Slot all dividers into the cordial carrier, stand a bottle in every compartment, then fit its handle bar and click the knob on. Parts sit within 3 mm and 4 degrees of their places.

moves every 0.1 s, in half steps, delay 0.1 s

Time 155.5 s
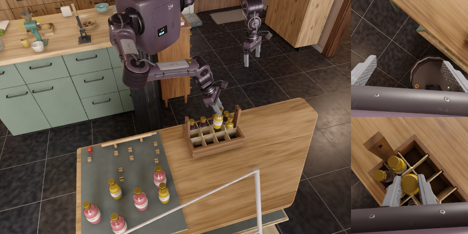C545 R542718470544588484466500406027e453634439 L594699548513599489433500425110e570611626

R496506500
hold
hold
hold
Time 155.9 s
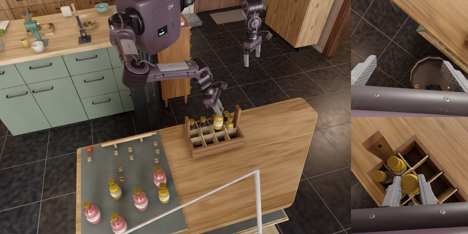C545 R543719469545588484466500406027e452634439 L594699548513599489433500425110e570611626

R496514500
R496530500
R494538500
R496540500
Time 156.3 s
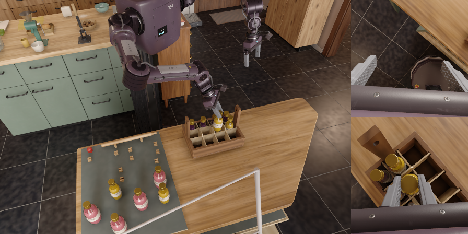C545 R542725469545588484466500406027e452637439 L594699548513599489433500425110e570611626

R496548500
R496552500
R496550500
R496540500e512514508
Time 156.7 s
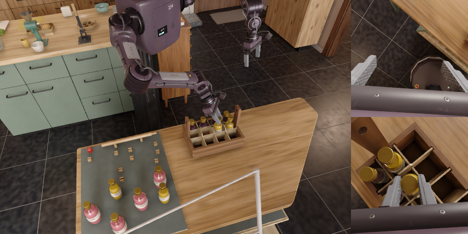C545 R542735469545588484466500406027e453641441 L594699548513599489433500425110e570611626

R496522500
hold
hold
hold
